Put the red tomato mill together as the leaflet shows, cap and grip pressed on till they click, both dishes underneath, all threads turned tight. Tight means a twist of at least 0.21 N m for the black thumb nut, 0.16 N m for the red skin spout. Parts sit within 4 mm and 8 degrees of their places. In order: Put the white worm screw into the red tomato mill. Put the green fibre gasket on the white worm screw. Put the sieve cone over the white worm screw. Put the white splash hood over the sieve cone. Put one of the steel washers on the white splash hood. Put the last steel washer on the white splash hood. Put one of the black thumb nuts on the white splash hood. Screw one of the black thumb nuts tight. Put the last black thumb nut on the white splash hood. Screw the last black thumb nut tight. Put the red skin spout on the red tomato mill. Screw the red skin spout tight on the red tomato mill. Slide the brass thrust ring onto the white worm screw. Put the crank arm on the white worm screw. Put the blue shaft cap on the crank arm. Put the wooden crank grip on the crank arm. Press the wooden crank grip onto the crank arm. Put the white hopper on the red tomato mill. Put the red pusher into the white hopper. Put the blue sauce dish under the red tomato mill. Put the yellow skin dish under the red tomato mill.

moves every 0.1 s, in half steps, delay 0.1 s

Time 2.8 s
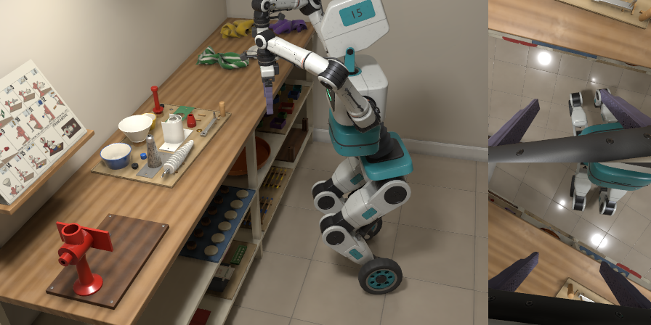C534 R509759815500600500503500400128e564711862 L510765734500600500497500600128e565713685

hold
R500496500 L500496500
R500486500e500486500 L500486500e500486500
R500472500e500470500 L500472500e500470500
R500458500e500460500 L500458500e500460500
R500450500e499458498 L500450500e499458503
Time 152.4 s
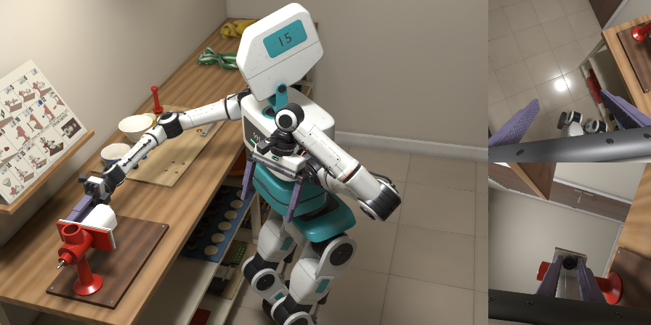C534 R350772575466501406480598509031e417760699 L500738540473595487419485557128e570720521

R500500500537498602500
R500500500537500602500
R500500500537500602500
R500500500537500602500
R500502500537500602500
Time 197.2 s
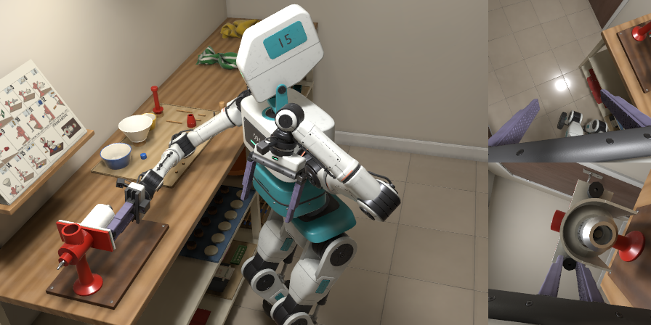C534 R384772563465502406493600504027e426784698 L500738540473596487419485557128e569720521

R502502499478500444505
R500502500492500482500
hold
R500498500503500510500
R500498500516500543500
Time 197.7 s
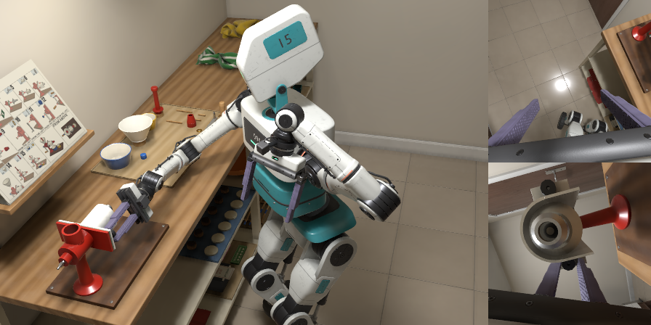C534 R384772563465502406537592488032e430790696 L500738540473595487419485557128e569720521

R500498500529500577500
R500498500535498592500
R500498500536498593500
R500500500536498593500
R500502500536498593500
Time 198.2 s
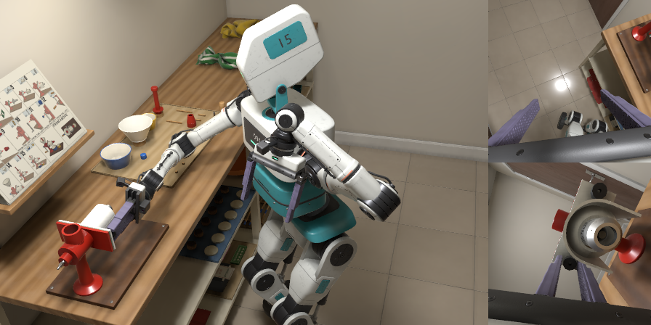C534 R384772563465502406471595512032e425782699 L500738540473595487419485557128e569720521

R500500500533498592500
R498500501533498592500
R500498500535500592500
R500500500535500592500
R500498500535498592500
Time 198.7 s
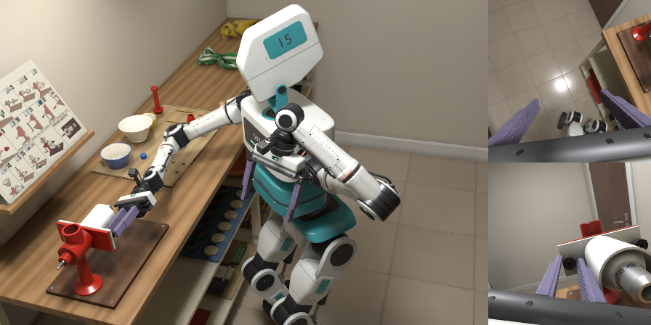C534 R384772563465501406411529534032e421774700 L500738540473596487419485557128e569720521

R500500500535498592500
R500500500535498592500e490468501
R500500500535498592500
R500500500536498593500
R500500500536498593500
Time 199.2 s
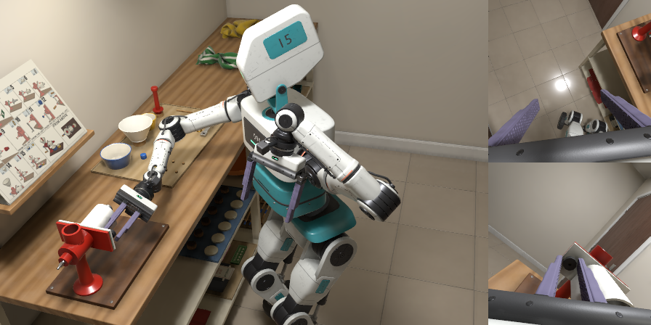C534 R384772563465501406425439527032e418765701 L500738540473595487419485557128e569720521

R500500500535500592500
R500500500535500592500
R499500498535498592500
R499500498535498592500
R502502499535498592500
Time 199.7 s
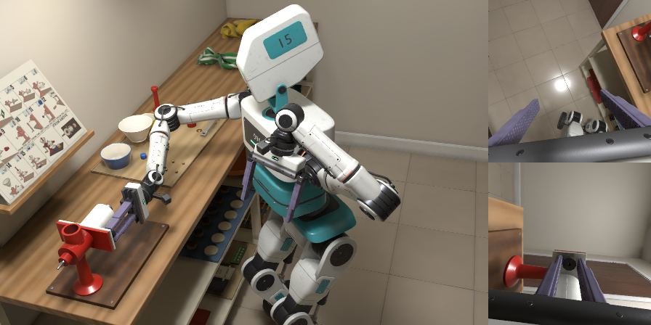C534 R384772563465501406504400498032e415751698 L500738540473595487419485557128e569720521

R500500500534498586500e502430472
R500500500521500552500
hold
hold
R500500500500500500468
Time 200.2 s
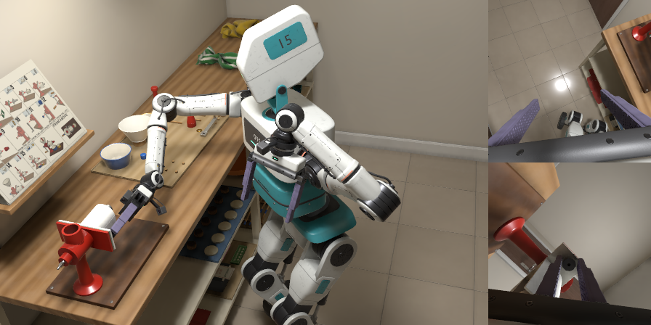C534 R384772563466501406559422477032e416739694 L500738540473596487419485557128e569720521

hold
hold
hold
hold
hold
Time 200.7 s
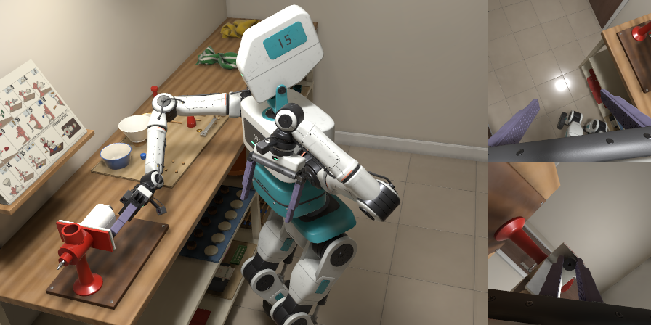C534 R384772563465501406559422477025e416739694 L500738540473596487419485557128e569720521

hold
hold
R502498499
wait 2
R502498499485500459500
R502498499470500419500
R502498499464502407500
R502498499464502407500
R502498499464502407500
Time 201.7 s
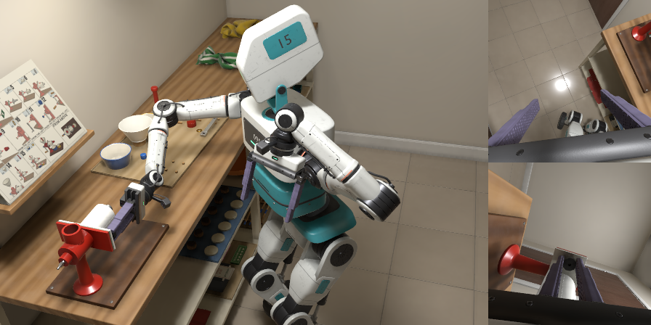C534 R384772563466501406506400496025e415747697 L500738540473596487419485557128e569720521

R502498499464502407500
R502500499464502407500
R502500499465502408500
R502500499465502408500
R502500499464502407500
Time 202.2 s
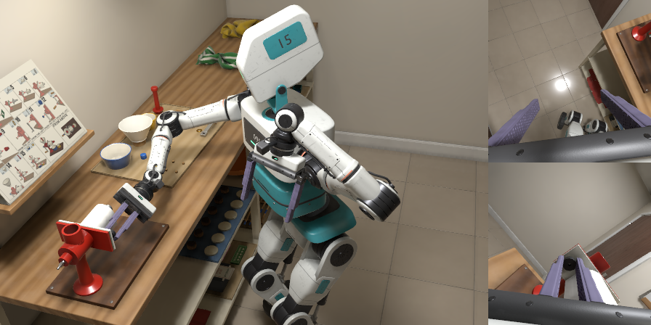C534 R384772563466502406427436525025e417760700 L500738540473596487419485557128e569720521

R502500499464504407500
R502502499464504407500
R502502499464504407500
R504502499464504407500
R504502499464504407500
